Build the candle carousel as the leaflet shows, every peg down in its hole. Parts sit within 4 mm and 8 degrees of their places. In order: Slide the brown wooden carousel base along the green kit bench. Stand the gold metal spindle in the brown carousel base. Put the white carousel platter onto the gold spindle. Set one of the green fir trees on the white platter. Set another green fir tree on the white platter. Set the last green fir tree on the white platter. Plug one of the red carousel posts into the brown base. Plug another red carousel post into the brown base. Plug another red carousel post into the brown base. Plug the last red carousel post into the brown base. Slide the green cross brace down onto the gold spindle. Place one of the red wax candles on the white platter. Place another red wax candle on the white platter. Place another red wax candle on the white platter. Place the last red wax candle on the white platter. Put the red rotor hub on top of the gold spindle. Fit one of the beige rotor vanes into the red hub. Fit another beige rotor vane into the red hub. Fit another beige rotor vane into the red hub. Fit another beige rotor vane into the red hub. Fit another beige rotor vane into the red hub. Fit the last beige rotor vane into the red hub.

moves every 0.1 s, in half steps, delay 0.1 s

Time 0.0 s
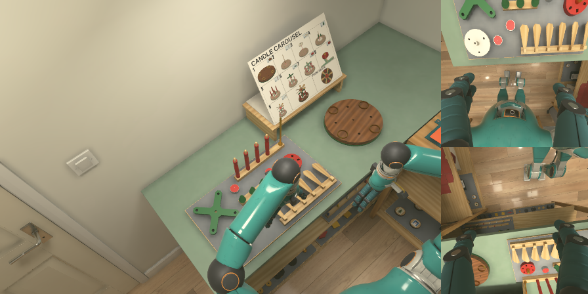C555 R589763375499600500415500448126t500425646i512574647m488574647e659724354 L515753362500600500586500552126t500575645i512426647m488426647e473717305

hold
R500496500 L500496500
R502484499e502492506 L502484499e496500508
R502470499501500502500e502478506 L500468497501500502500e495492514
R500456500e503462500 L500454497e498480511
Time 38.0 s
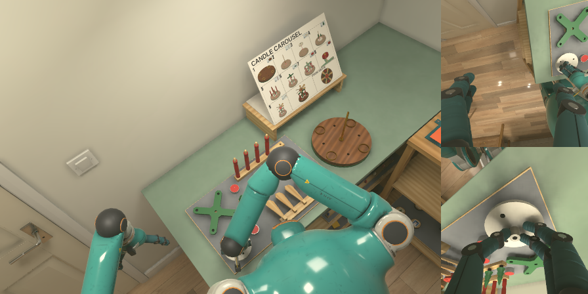C555 R471806353496596529401500487015t500486646i512521646m488515648e515703373 L407743329500600500593500537126t500575645i512426647m488426647e402711259

R500470500t500501500i500503500m500497499
R501458502i500502500
R504450505500502500500m500496498
R516444515500506500500t500502499e532460513
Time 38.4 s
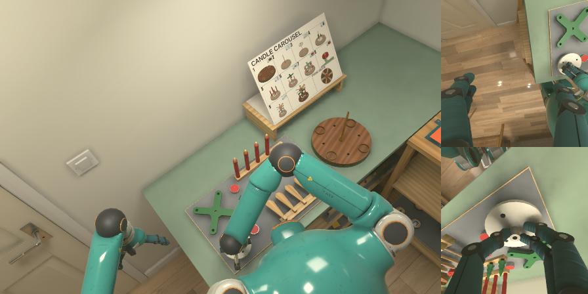C555 R471798353496596529401500488017t500485646i512523646m488515647e518698374 L407743329500600500593500537126t500575645i512426647m488426647e402711259

R535448529499514498500t500503498m500495498e541458521
R556458548500526500500t500504498m500494498e554456532
R576470563500536500500e564464544
R585470569500540500500e575462546
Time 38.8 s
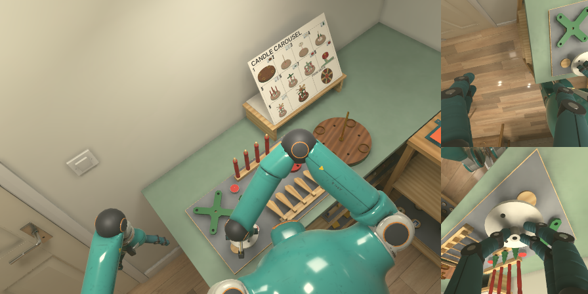C555 R482789362501596529400499505017t500485645i512523646m488514647e530689381 L407743329500600500593500537126t500575645i512426647m488426647e402710259

R585474569497538500500e579470545
R585474569500538500500e584472542 L500498500
R585474569500538500500e588474536
R585476569499538498500e590478532
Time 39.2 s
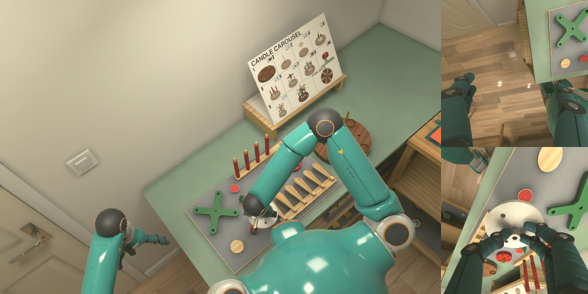C555 R501783377508596526406499533017t500485645i512523646m488514647e548683390 L407743329500600500593500537126t500575645i512426647m488426647e402710259

R583472570500538500500
R583472570500538500500
R585472569502538499500
R585474569502538499500e598494511
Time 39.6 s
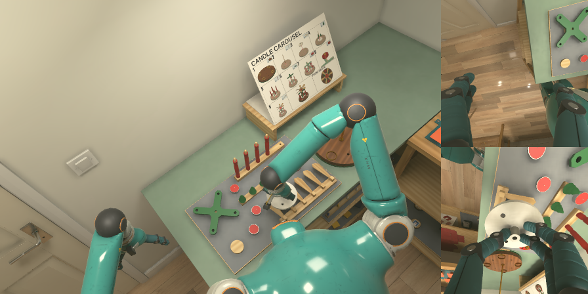C555 R519778392515596522419499558017t500485645i512523646m488514647e570680396 L407743329500600500593500537126t500575645i512426647m488426647e402711259

R583472570500538500500e597496502
R583472570500538500500
R585474569500538500500
R585474569502536499500
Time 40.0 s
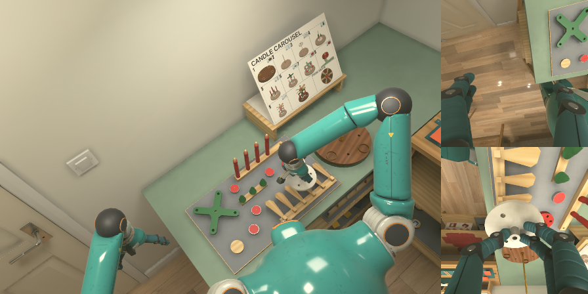C555 R538772407519597517438499579017t500485645i512523646m488514647e592680396 L407743329500600500593500537126t500575645i512426647m488426647e402711259

R583472570502536499500e578510486
R583472570502538499500e579514485
R583472570501538502500e578530491
R583476570500538500500e569536495
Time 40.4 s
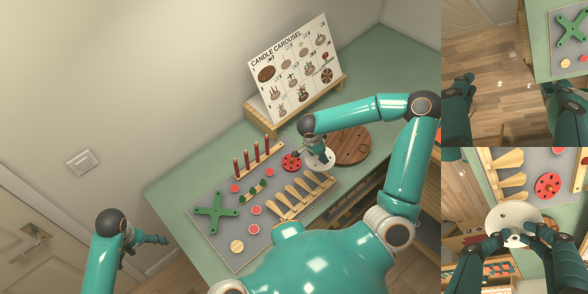C555 R556766421523597511462499593017t500485645i512523646m488514647e609685394 L407743329500600500593500537126t500575645i512426647m488426647e402710259

R584472572502538499500
R583472570503536500500e551530491
R582476568502536499500e540532497
R578476564502534499500e526522498
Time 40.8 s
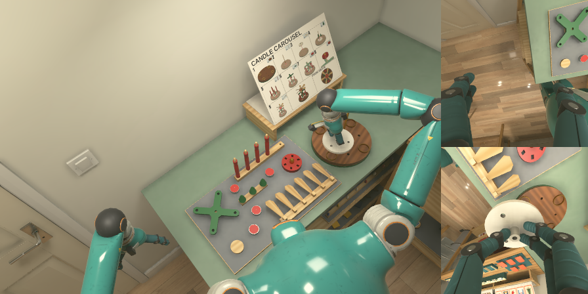C555 R575761436524597504489499599017t500485645i512523646m488514647e621692393 L407743329500600500593500537126t500575645i512426647m488426647e402710259

R569478558502532499500e515510496
R551480544503524500500e509504496
R535490529502516499500e500500500
R516494515e500500500
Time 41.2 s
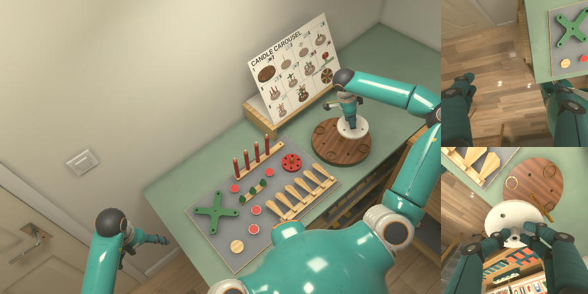C555 R587757446524597500508498600017t500485645i512523646m488514647e623693392 L407743329500600500593500537126t500575645i512426647m488426647e402711259

R504496505
hold
hold
R498500514
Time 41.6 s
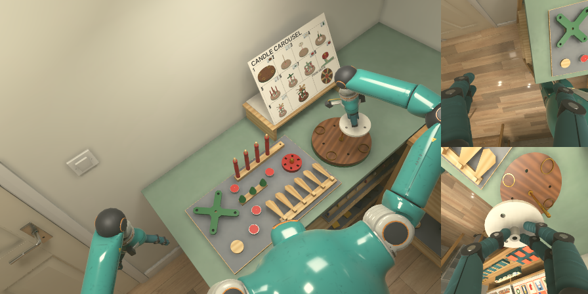C555 R587757447525597500508498600017t500485645i512523646m488514647e623693392 L407743329500600500593500537126t500575645i512426647m488426647e402710259

R498500527498500501500
R497502542
R497504552498498501500
R495506556
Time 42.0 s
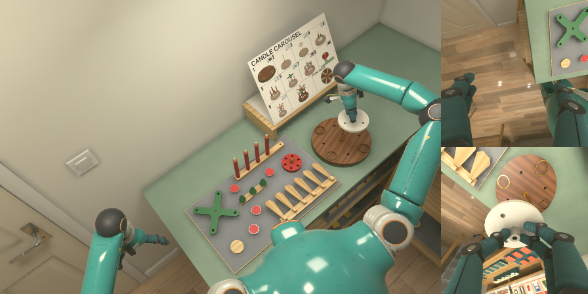C555 R587757455524597499508499600017t500485645i512523646m488514647e617694397 L407743329500600500593500537126t500575645i512426647m488426647e402710259

R495504554498498501500
R495504544
R497504530500498500500
R499506516
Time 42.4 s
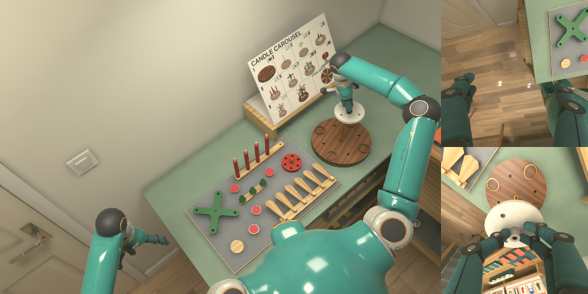C555 R586758464524597498507500600017t500485645i512523646m488514647e610696402 L407743329500600500593500537126t500575645i512426647m488426647e402710259

R499508506
R501510502
R500510500
R500510500
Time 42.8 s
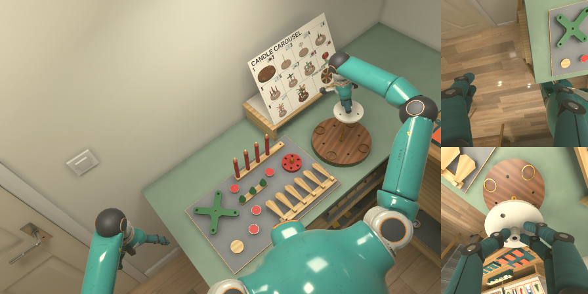C555 R586760465524597499506500600017t500485645i512523646m488514647e610697402 L407743329500600500593500537126t500575645i512426647m488426647e402710259

R500512500e494496502
R500522500e497500502
R499534498
R499548498
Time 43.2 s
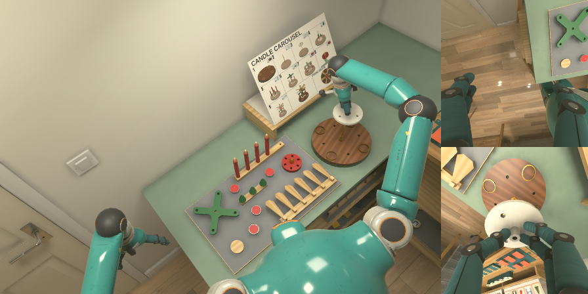C555 R586765465524597499506500600017t500485645i512523646m488514647e609698403 L407743329500600500593500537126t500575645i512426647m488426647e402711259

R498556501
R500564500498500501500
R499564498
R497562500
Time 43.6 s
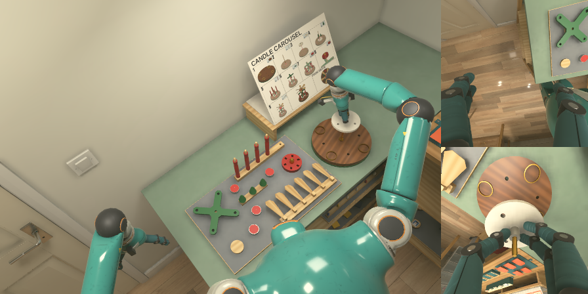C555 R586778465524597498507500600017t500485645i512523646m488514647e610703405 L407743329500600500593500537126t500575645i512426647m488426647e402711259

R497562500e491518512
R497564500e490518510
R499562498
R500560500
